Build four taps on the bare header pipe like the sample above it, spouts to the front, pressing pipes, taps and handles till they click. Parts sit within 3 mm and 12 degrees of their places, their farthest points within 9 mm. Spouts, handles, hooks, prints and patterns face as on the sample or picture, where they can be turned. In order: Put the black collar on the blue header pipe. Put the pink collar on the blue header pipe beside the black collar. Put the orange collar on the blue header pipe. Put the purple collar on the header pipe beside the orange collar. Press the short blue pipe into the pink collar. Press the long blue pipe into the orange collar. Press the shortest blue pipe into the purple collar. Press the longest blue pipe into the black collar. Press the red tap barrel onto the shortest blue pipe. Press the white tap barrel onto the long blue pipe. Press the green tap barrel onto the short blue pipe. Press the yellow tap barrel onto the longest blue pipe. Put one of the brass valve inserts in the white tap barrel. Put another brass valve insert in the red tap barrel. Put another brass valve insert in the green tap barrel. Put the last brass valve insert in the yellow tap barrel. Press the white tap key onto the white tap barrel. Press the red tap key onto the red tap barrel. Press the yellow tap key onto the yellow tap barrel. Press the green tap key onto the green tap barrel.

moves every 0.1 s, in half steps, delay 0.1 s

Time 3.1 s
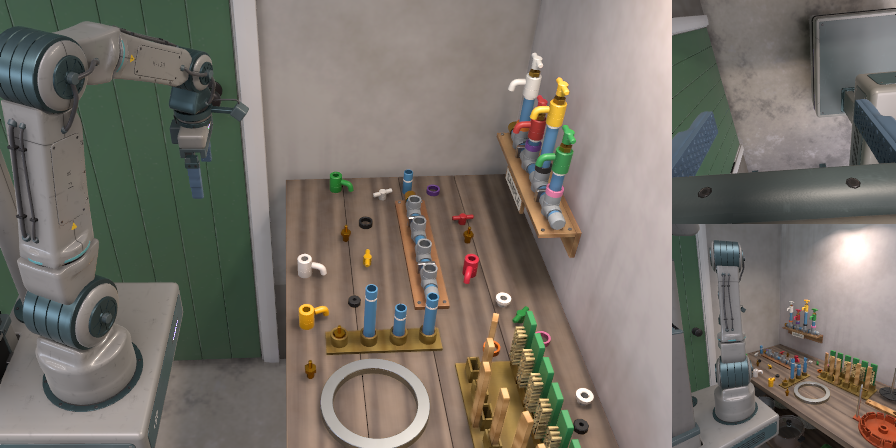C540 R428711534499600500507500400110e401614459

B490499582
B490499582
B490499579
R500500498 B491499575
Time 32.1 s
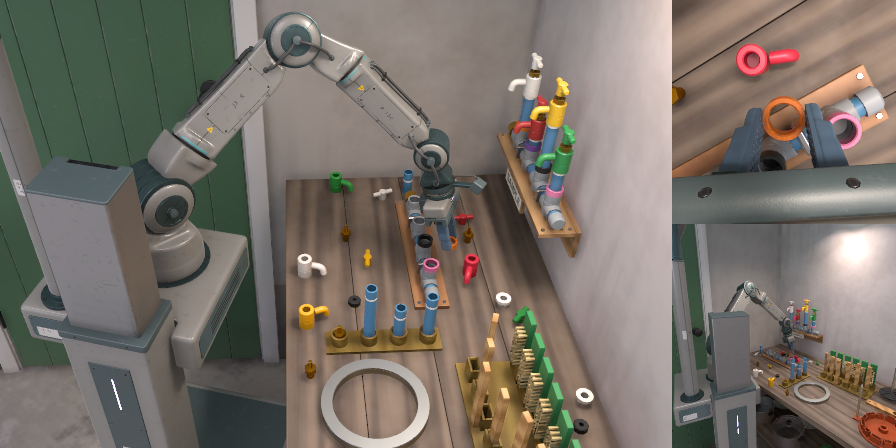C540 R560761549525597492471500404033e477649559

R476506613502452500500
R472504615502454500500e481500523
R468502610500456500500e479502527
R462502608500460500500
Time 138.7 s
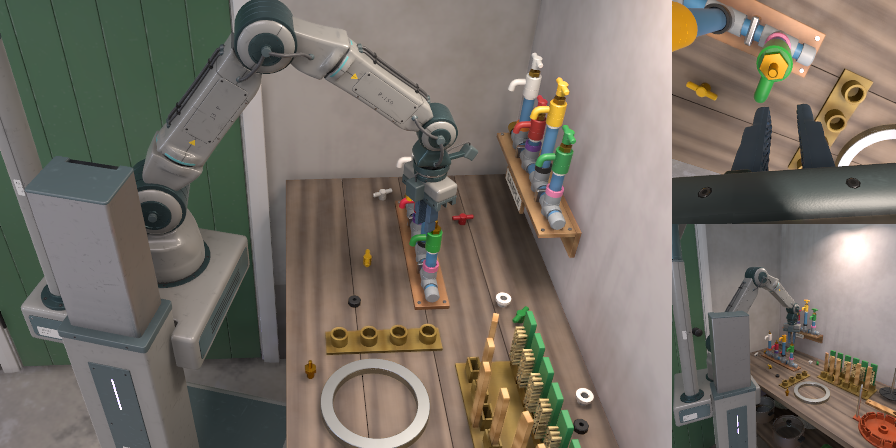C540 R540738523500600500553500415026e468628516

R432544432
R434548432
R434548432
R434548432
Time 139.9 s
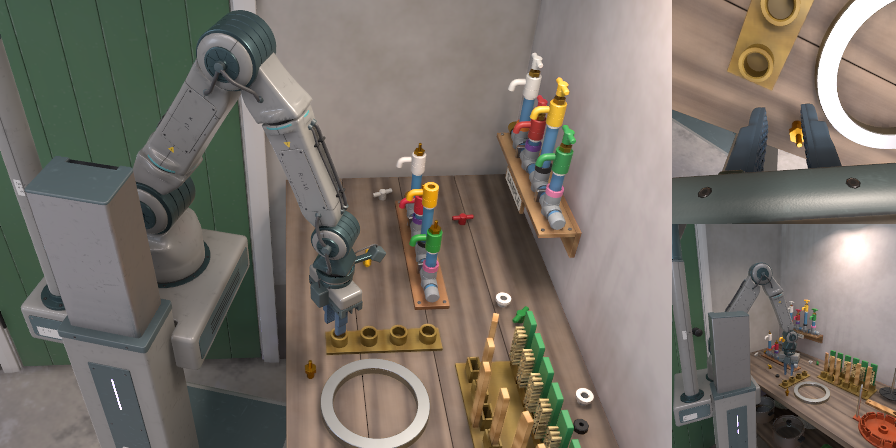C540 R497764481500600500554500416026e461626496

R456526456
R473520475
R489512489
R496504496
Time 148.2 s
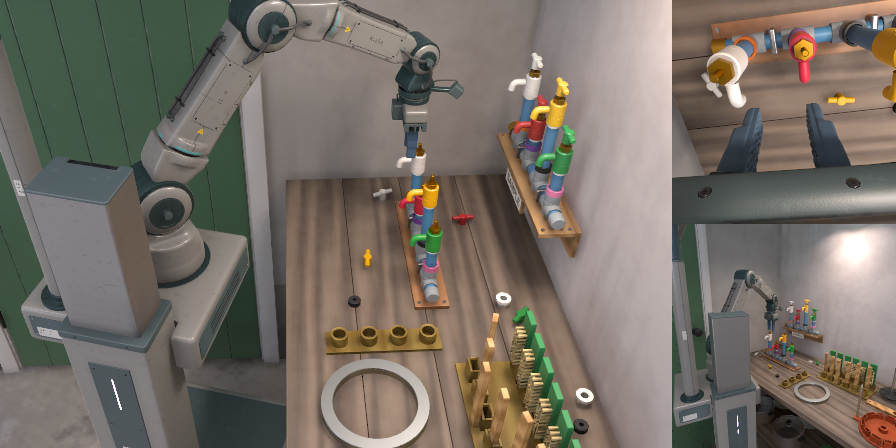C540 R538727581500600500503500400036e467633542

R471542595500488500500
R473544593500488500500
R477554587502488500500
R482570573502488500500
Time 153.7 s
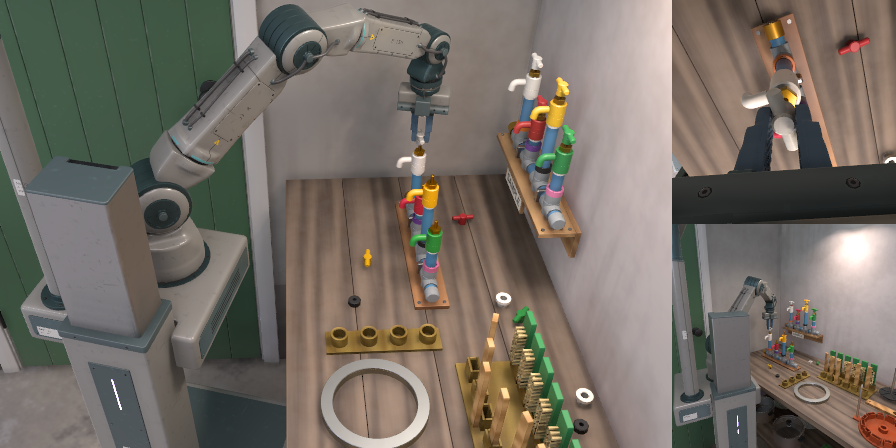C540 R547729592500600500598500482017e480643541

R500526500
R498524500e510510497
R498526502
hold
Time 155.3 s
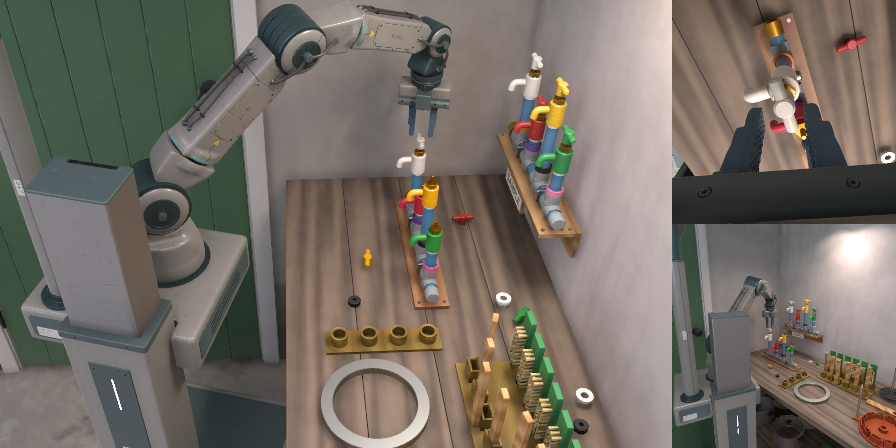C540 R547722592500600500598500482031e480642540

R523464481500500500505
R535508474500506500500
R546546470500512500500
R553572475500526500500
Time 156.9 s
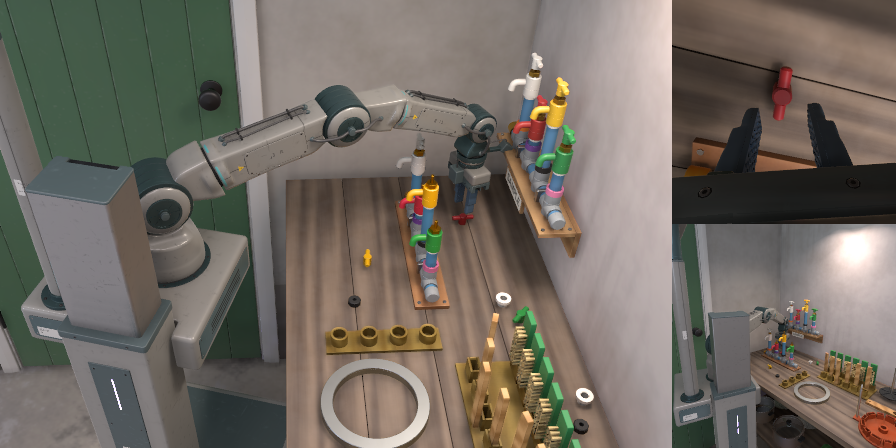C540 R576774589500600500537500407036e501687552

hold
hold
R500500500
R500500500
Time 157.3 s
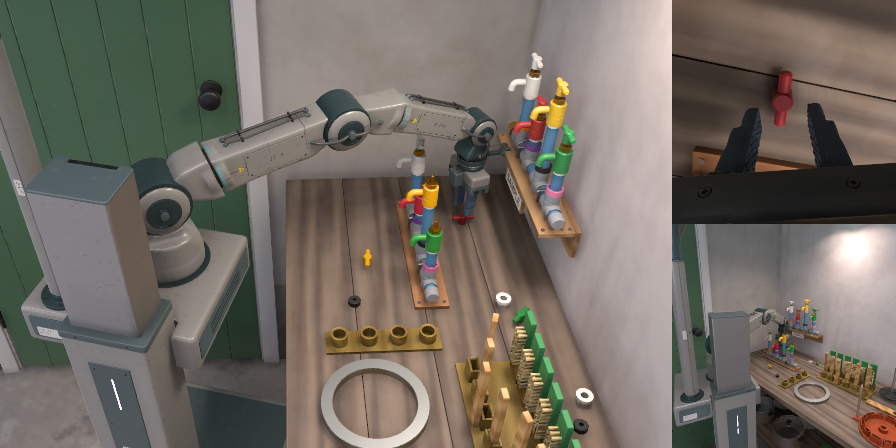C540 R576775589500600500535500406036e501690552

R500502500
R502512500
R502524502
R502534502
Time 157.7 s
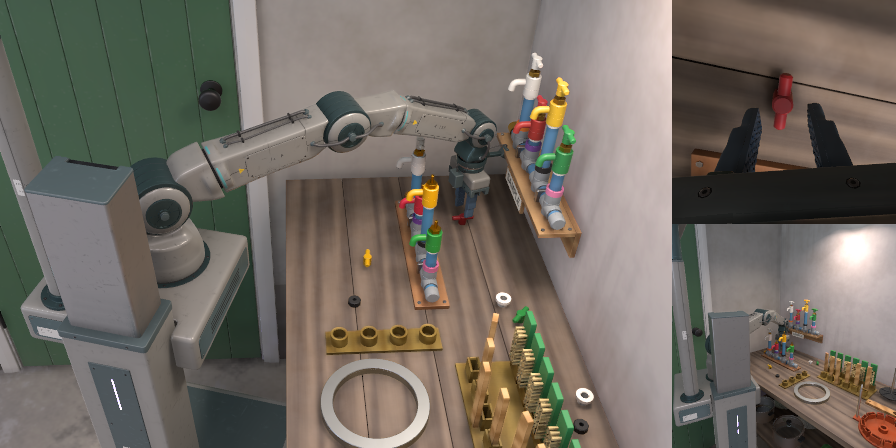C540 R577778589500600500535500406036e502692553

R500534502
R500528502
R500518500
R500508500
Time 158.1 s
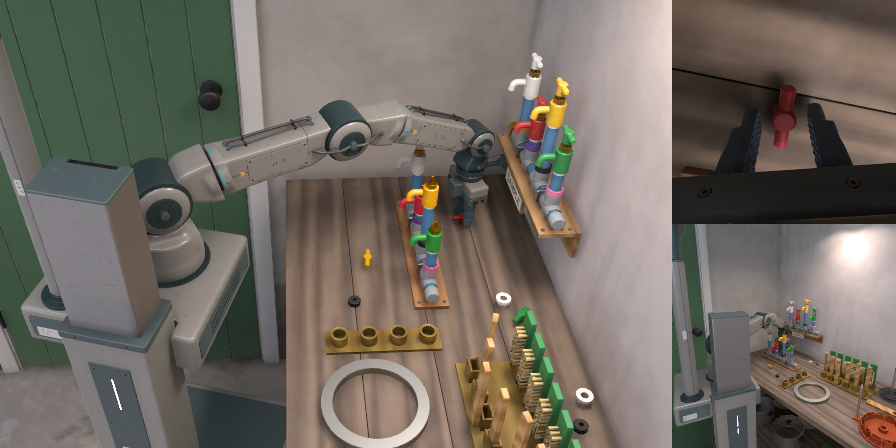C540 R577784590500600500535500406036e502697553

hold
hold
R500500500500500500464
hold
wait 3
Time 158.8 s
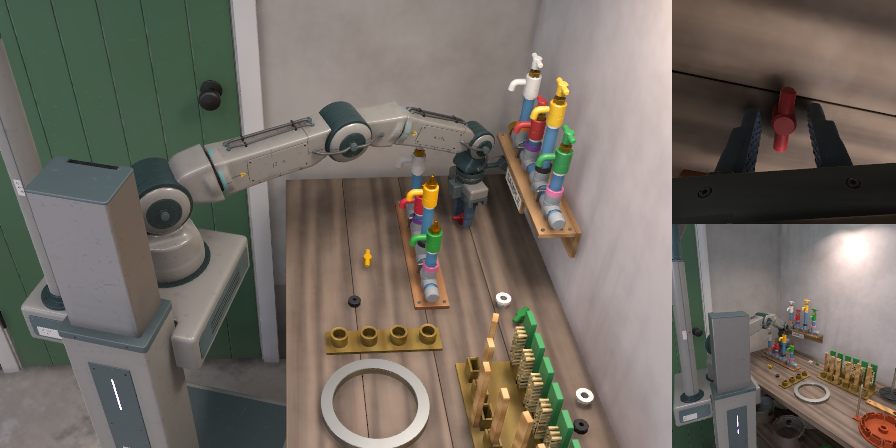C540 R577784590500600500535500406036e502697553

hold
hold
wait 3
R500486500500498500500
R496470498500492500500
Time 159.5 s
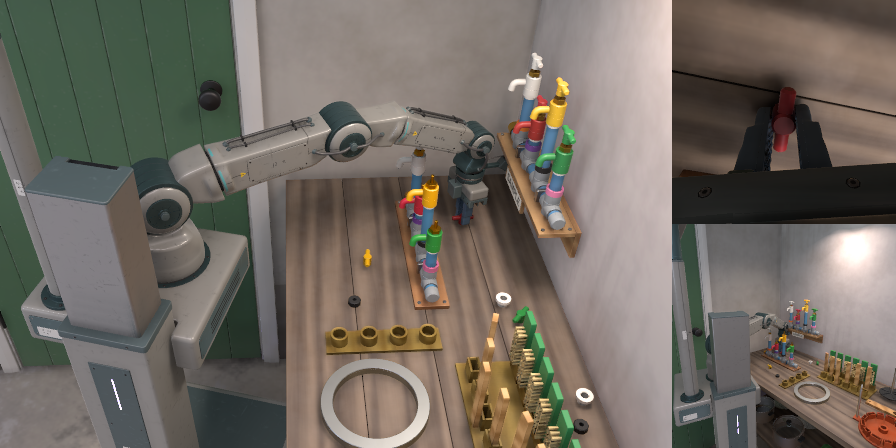C540 R577783590500600500535500406017e502696553

R487444487500476500500
R477428477500460500500
R473418473500448500500e486400465
R471420472498442500500e484410461
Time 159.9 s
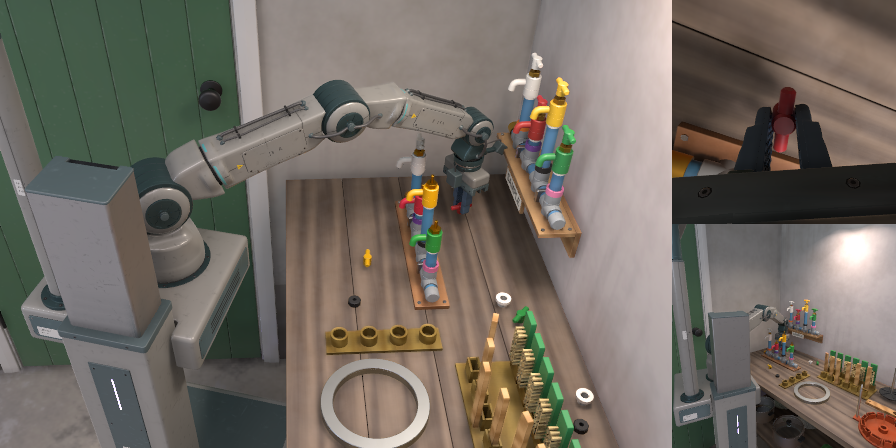C540 R574772586500600500554500416017e501684551

R471422474498440500500
R471426474500440502500
R473426477500440502500
R473428483500440500500
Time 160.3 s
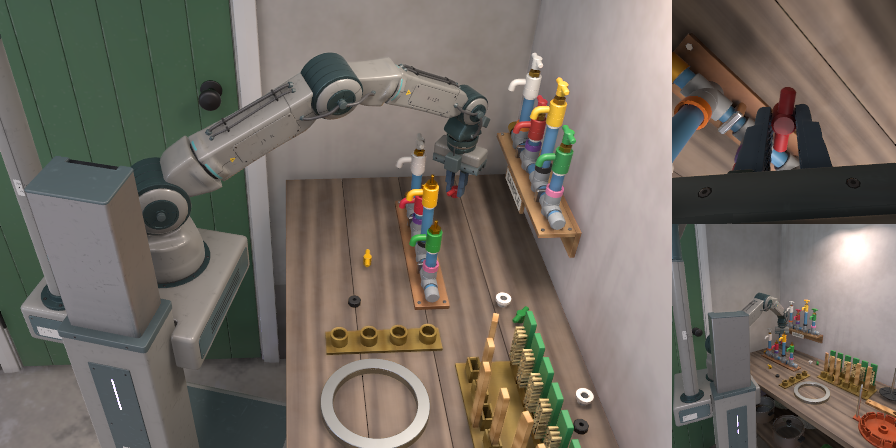C540 R567753580500600500588500453017e495662540

R465428488500440500500
R457432488498440500500
R445438485498442500500
R439446485500444502500
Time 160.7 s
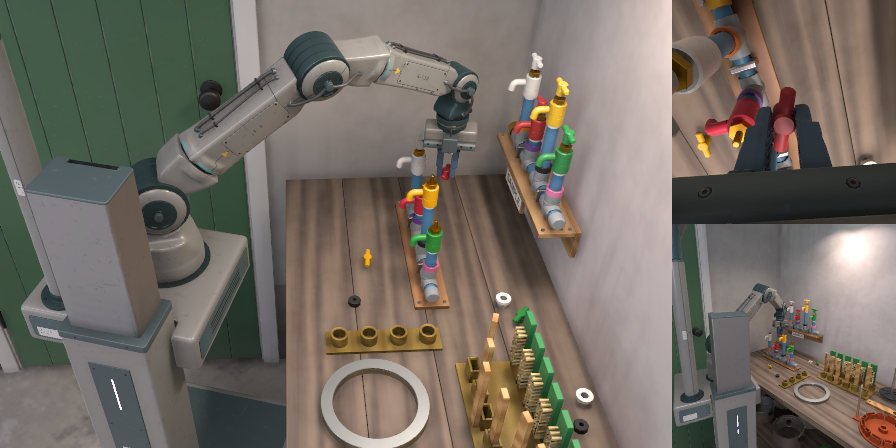C540 R558739577501600500600499496017e488648534

R443466487500454502500
R453492487500466502500
R470514492500476500500
R488522497500482500500
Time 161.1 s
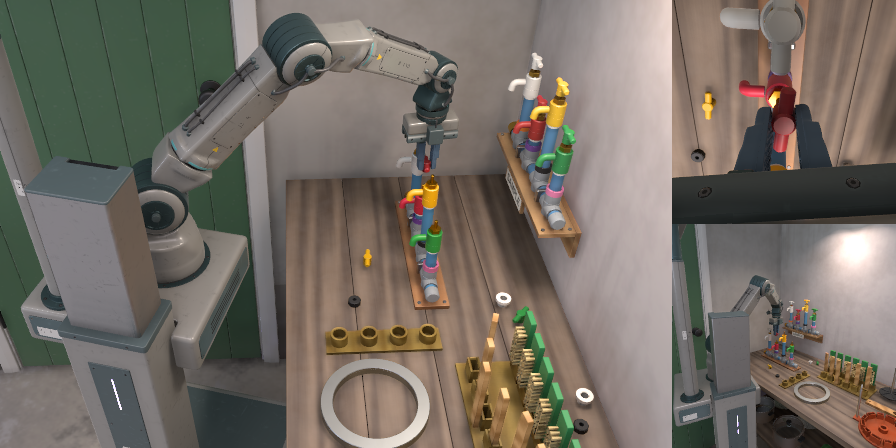C540 R547736575500600500597500523017e482641529

R498516500
R500508500
R500500500500500500500
R500500500
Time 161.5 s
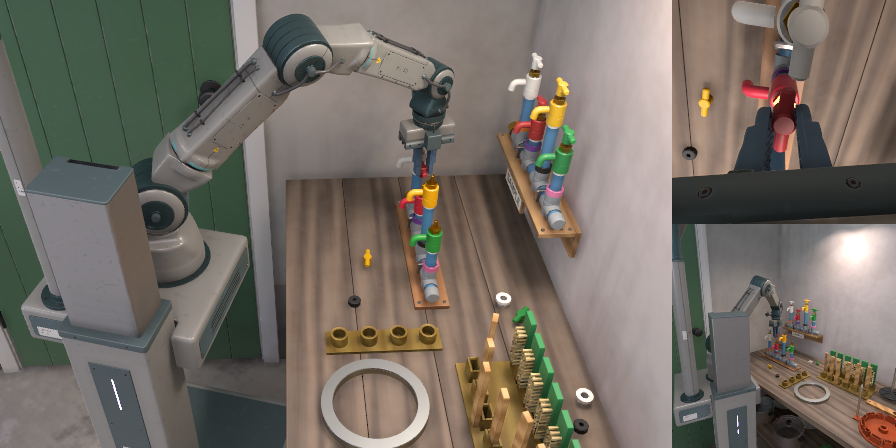C540 R547738575500600500596500527017e483641529

R500502500
R503512490
R505522482
R503526484
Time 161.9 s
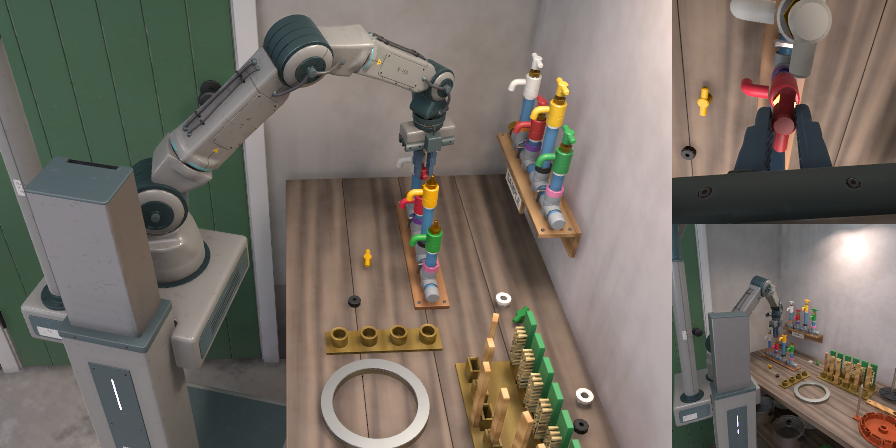C540 R548740573500600500596500527017e483642528

R500524494
R500522500
R500524500
R500524500
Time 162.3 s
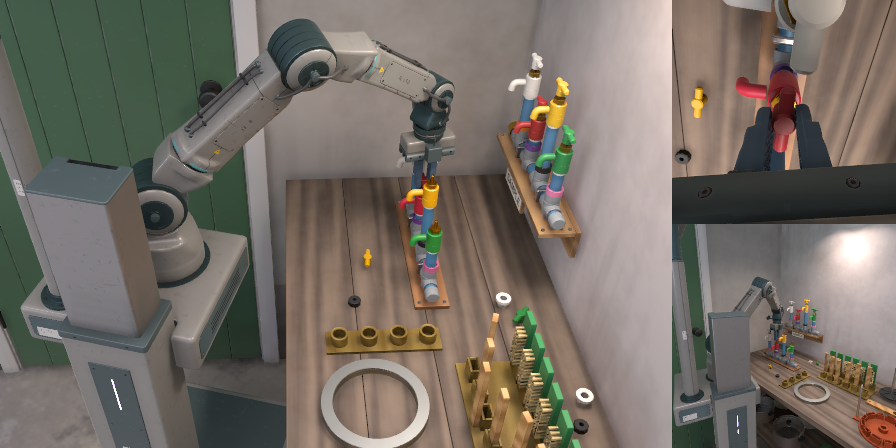C540 R548745572500600500596500527017e485644528

R500524500
R500526500
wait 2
R500514500
R500504500
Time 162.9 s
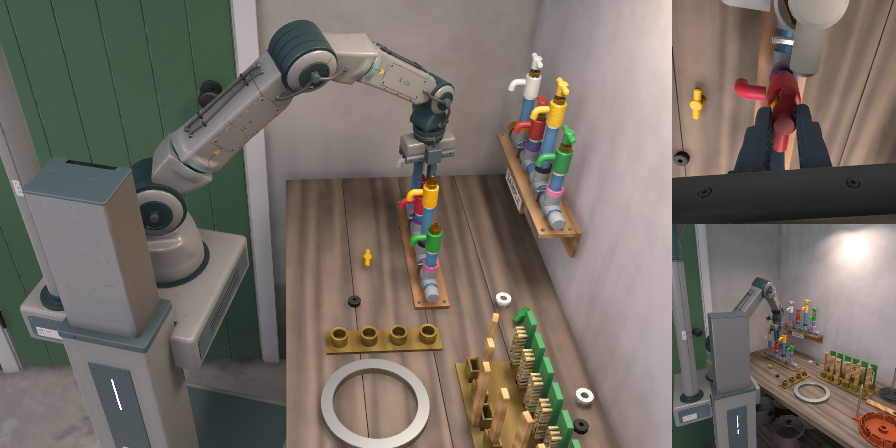C540 R548745572500600500596500527017e485644528

R500502500
R500500500500500500514
hold
R500500500
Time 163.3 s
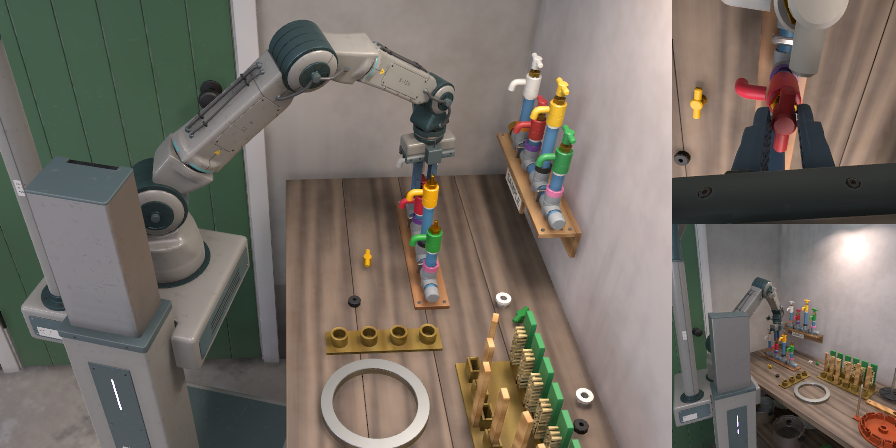C540 R548745572499600500596500527031e485644528

hold
R500498500
R500486500
R498472498
R486462491500502500500
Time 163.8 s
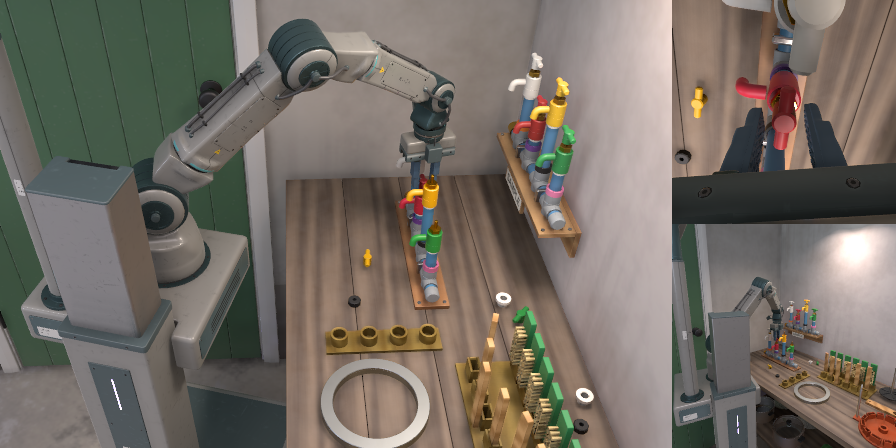C540 R548742572500600500596500527031e484642528

R473462483500504500500
R448478467500508500500
R427496452500512500505
R415518445500516500500
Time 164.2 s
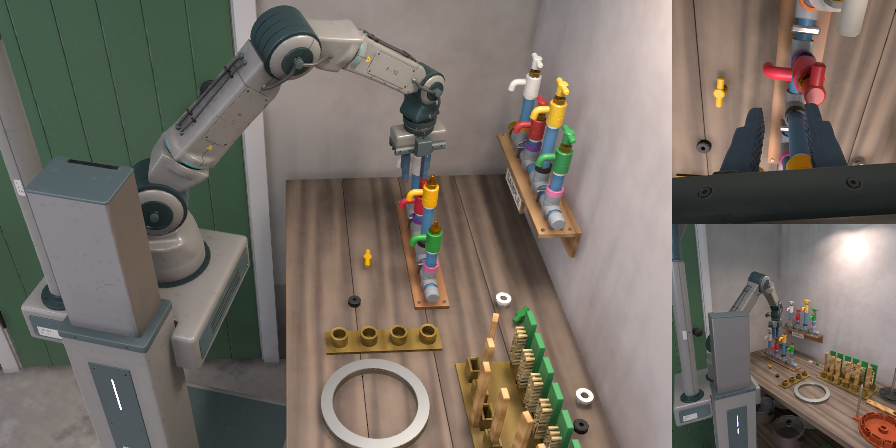C540 R540737567500600500597500523033e478636525

R417538449500518500500e457466478
R427556452500518500500e477482483
R438570455500518502500
R456584464500518502500
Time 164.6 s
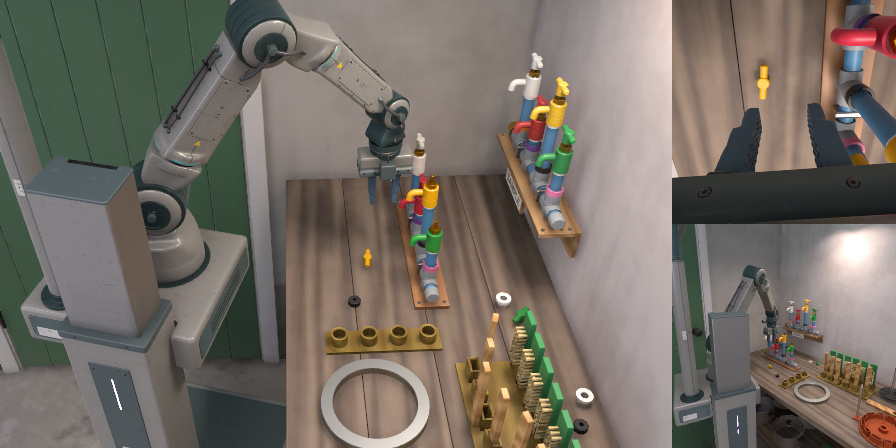C540 R523747556500600500600499510036e469629521

R473598479500518500500
R487600489500516500500
R494594496500512500500
R498570496500508500500
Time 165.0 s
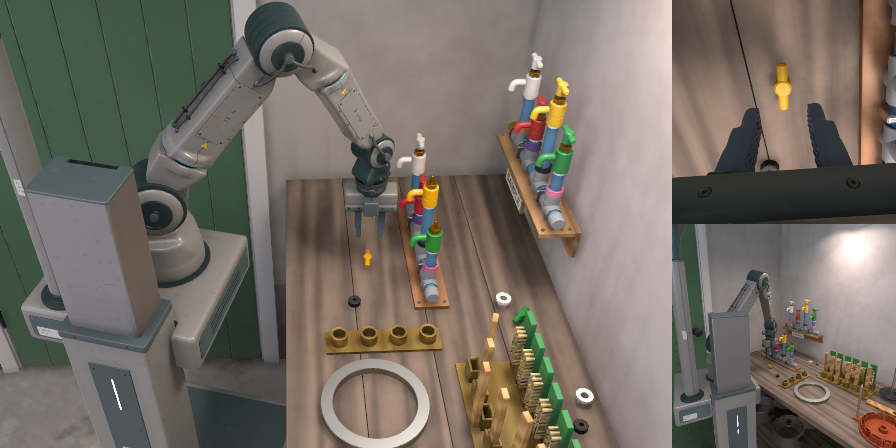C540 R517769552500600500600500497036e478636525

R498544498500506500500
R500520500
hold
R500500500
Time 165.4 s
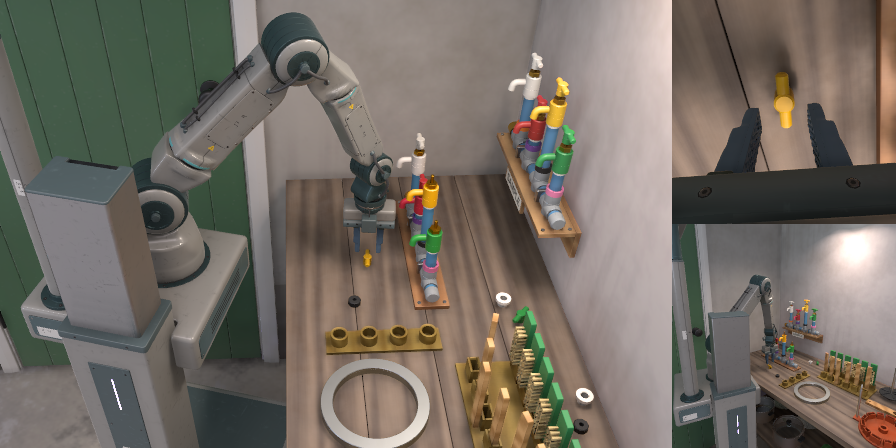C540 R517775552500600500600500494036e482640527

hold
hold
hold
R500512502
R500526502
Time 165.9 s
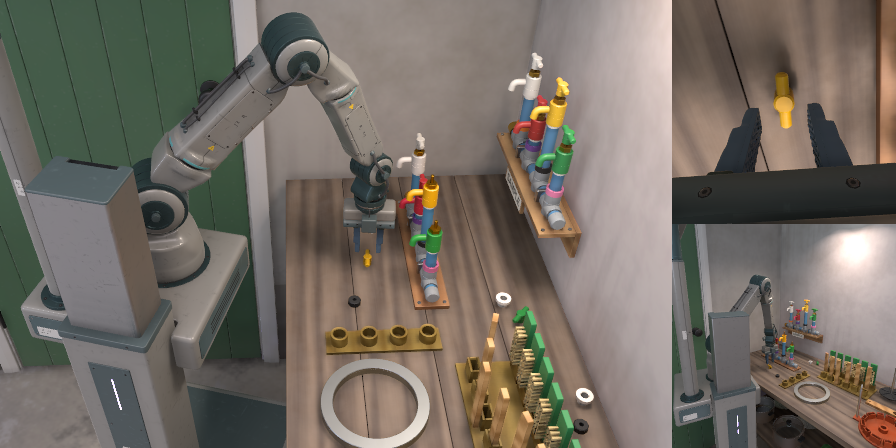C540 R517775552500600500600500494036e482640527

R500534502
R500534500
R500526500
R500518500
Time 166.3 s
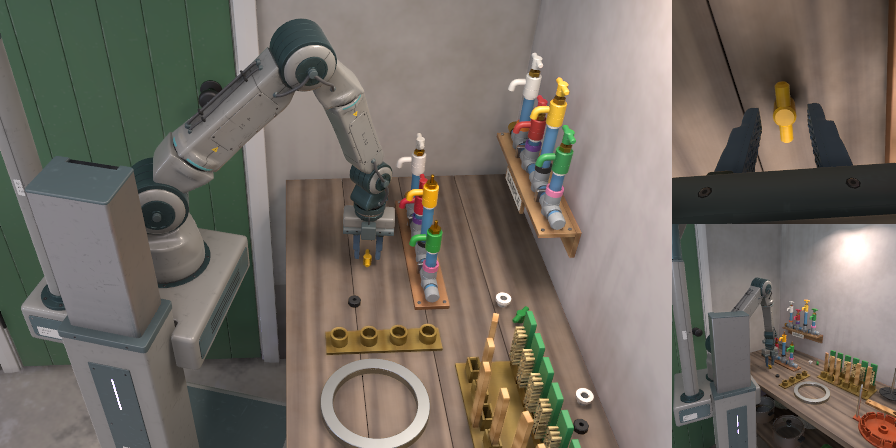C540 R517782552500600500600500494036e486645530

R500508500
hold
hold
R500500500500500500464
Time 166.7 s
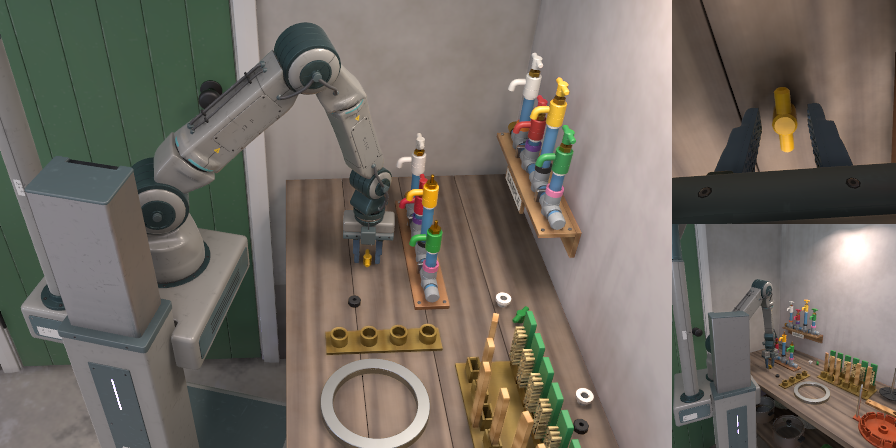C540 R517784552500600500600500494036e486646530

hold
hold
hold
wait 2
R500488500
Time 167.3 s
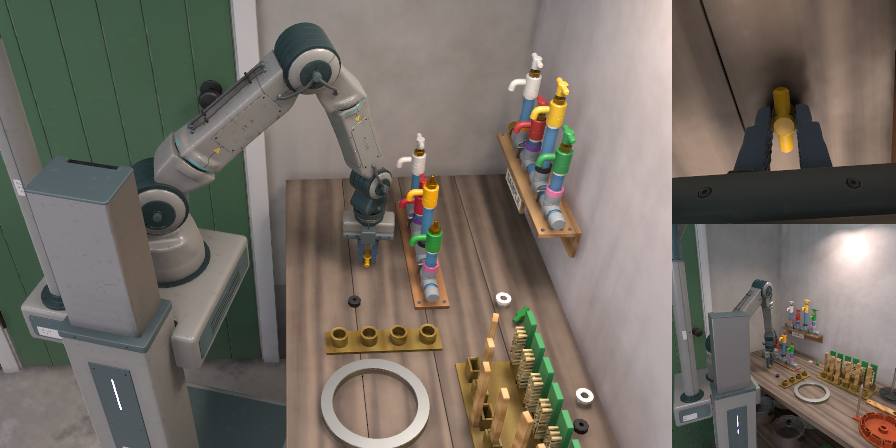C540 R517784552500600500600500494018e486646530

R500470500
R500442500
R500420500
R502404498500498500500
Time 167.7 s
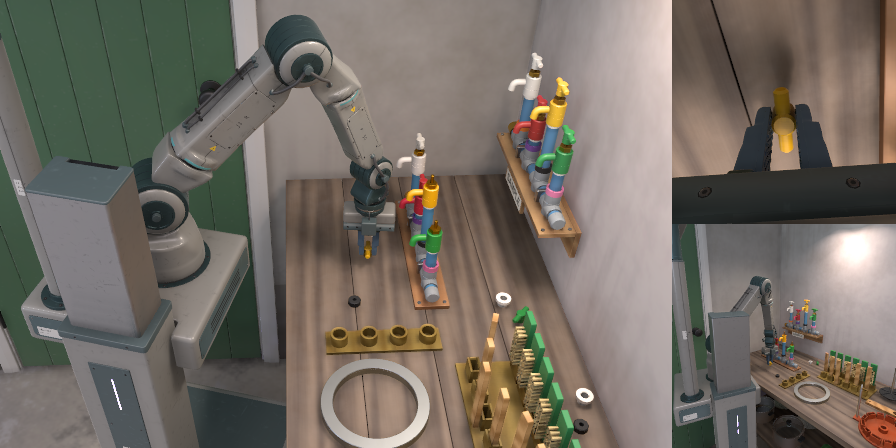C540 R517773552500600500600500494018e480638527

R504400498500496500500
R510398497498494502500
R516398495498494502500
R526402493500494500500
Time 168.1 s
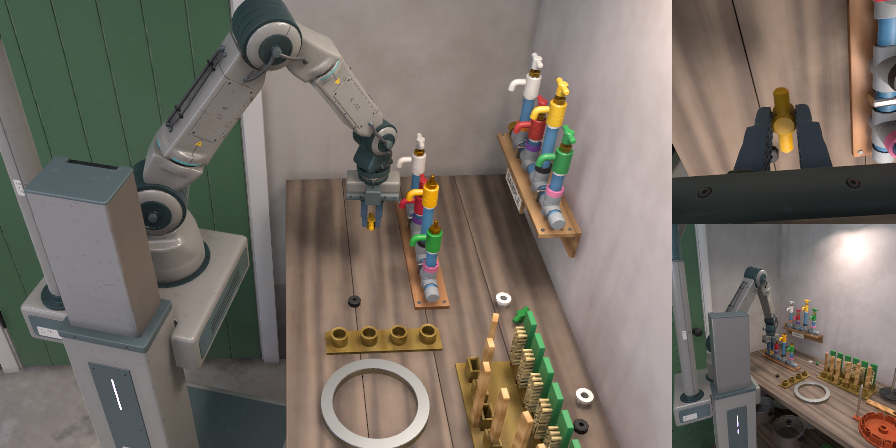C540 R519751551500600500600500498018e468628520

R534406492500494500500
R542410492500494500500
R548414495500494500500
R556420501500494500500
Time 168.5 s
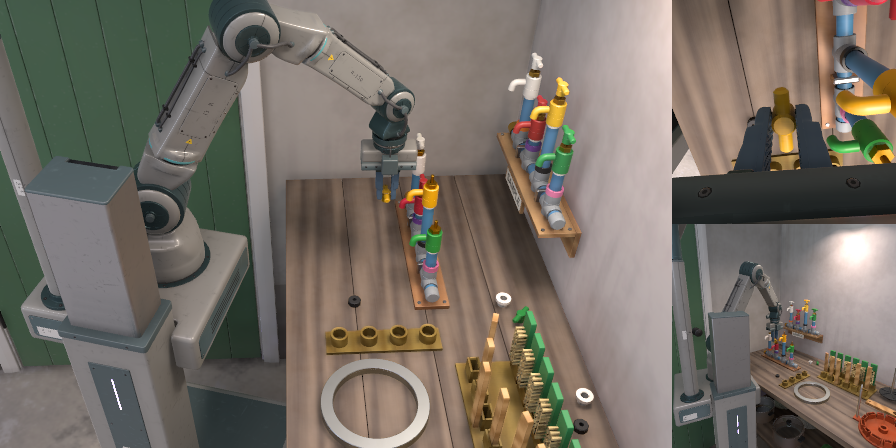C540 R527734550500600500600500502018e462625518

R566426508500494500500
R569434512
R565444512
R550460509e530520500
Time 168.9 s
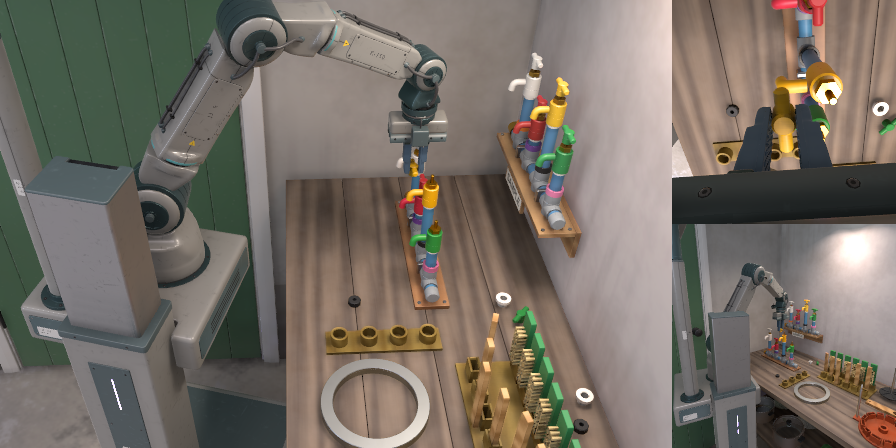C540 R540718551500600500600500505018e465626517

R534478506
hold
R504498502
hold
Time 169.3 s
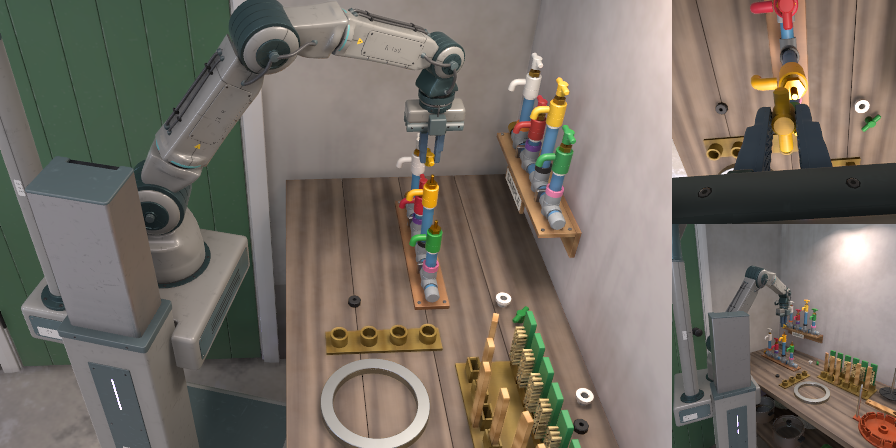C540 R547714552500600500600500505018e470629517

hold
R508512498
R514524499
R514530501
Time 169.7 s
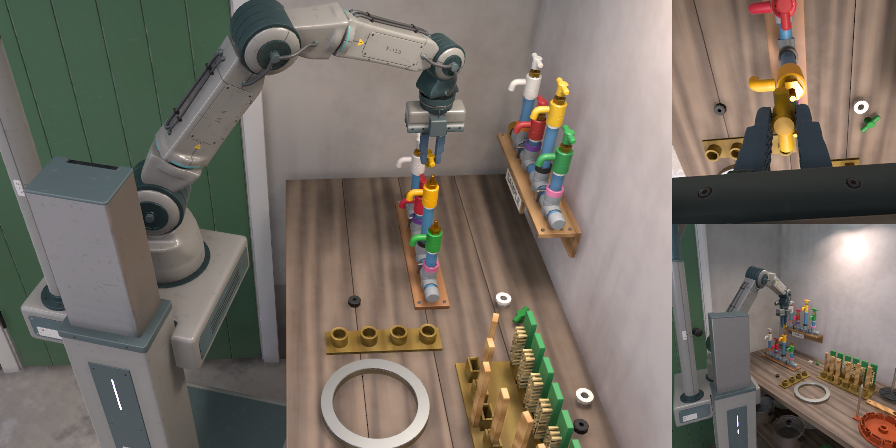C540 R548716552500600500600500505018e472631518

R508530500
R502526500
R500522500
R500520500
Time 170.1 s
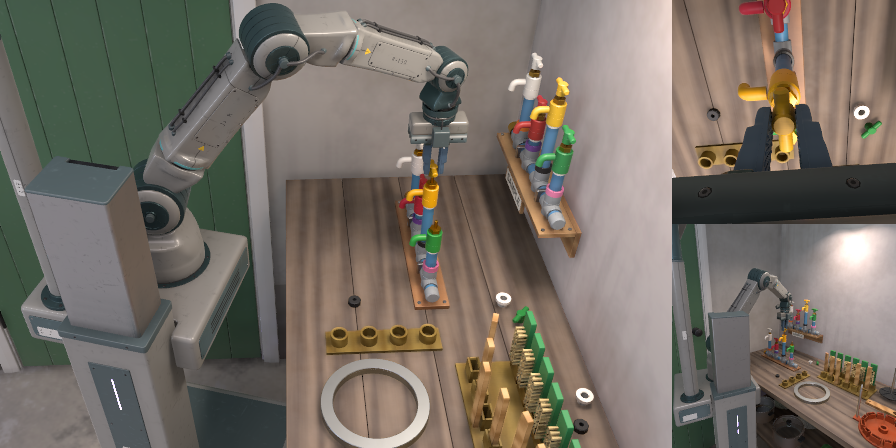C540 R549721552500600500600500505018e474632518

R500520500
R500520500
R500522500
R500524500
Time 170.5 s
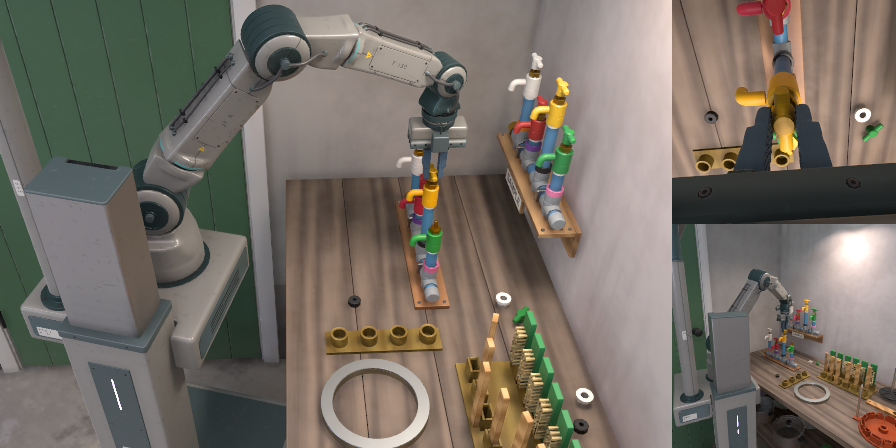C540 R549724552500600500600500505018e475633518

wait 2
R500512500
R500504500500500502514
R500502500
hold
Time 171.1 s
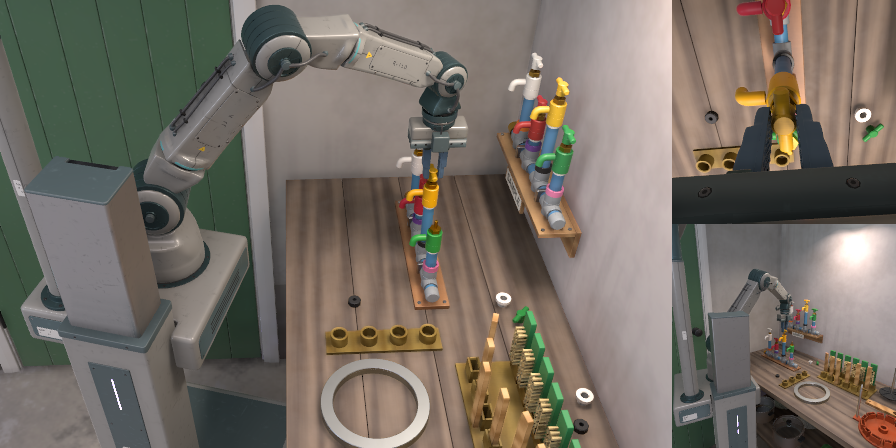C540 R549724552499600500600501505032e475633518

R498496500
R500494500
R500484500
R502468498
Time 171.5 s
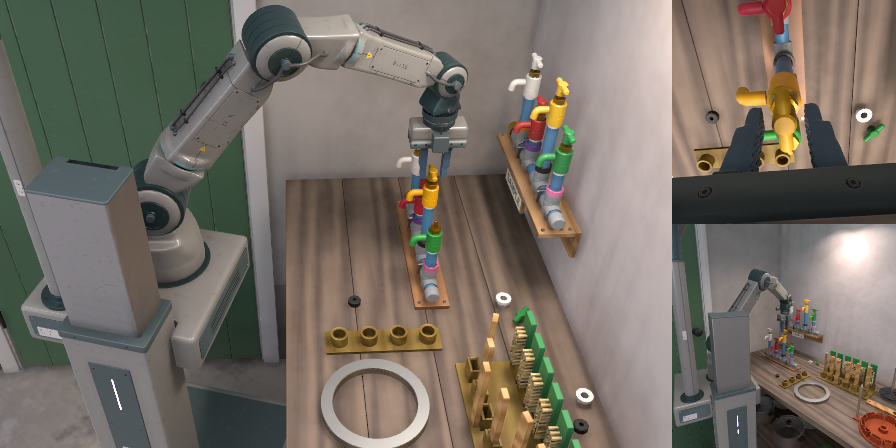C540 R549723552499600500600501505032e474633518

R508452494
R519448489
R539476478500502500500
R562512465502506500504
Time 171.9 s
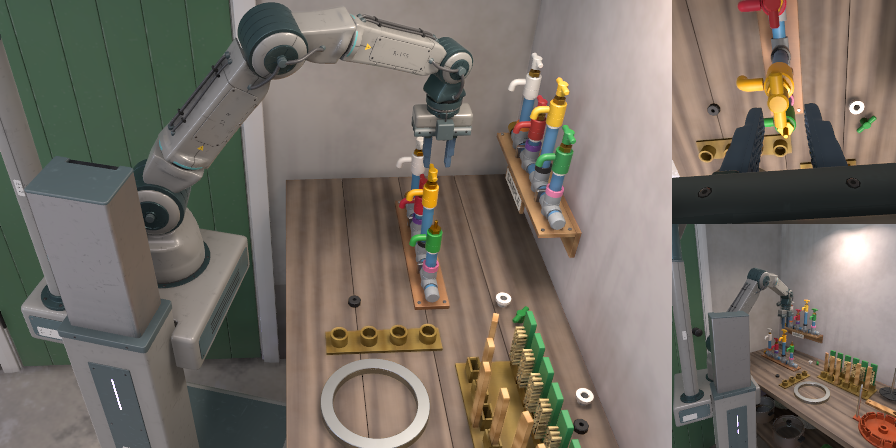C540 R552714551500600500600500505032e475633518

R574544460504518500500
R570560458508530500500
R558566459508536498500
R548566459508536496500
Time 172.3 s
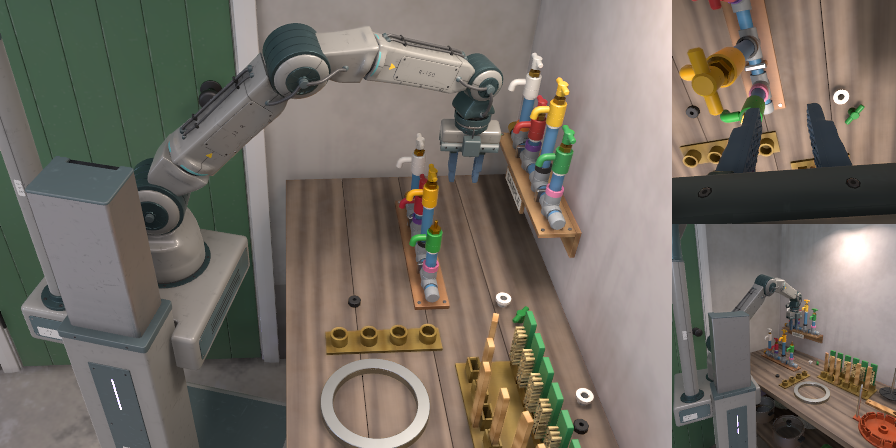C540 R567723542500600504599501489036e486643515

R534568462510536497500
R522570461510536497500
R510570460508536496500e512514471
R504570462508536494500
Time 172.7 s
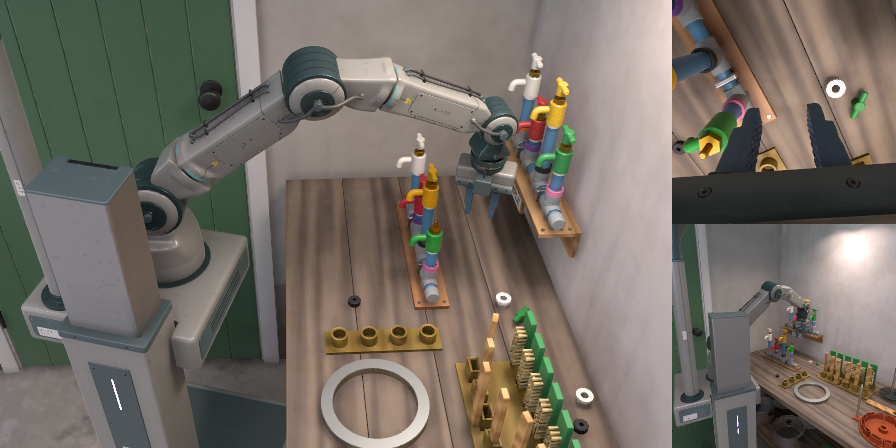C540 R573736535503599510594501466036e490648512

R506570462508536494500
R512568461508538494500
R526568457508536494500
R538566456508536494500
